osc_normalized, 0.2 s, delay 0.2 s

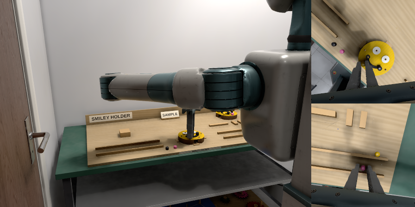R 447 -267 851, 0 0 -100, -7 -100 0, 26. L 456 126 876, -1 0 -100, 75 -67 0, 14. Base. Camera -504 631 1334, 91 -32 -28, -34 -94 -1

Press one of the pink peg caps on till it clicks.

[-0.003, -0.003, 0.000, 0.000, 0.000, 0.000, 0.94, -0.002, -0.001, -0.048, 0.000, 0.000, 0.000, 1.00, 0.000, 0.000, 0.000]
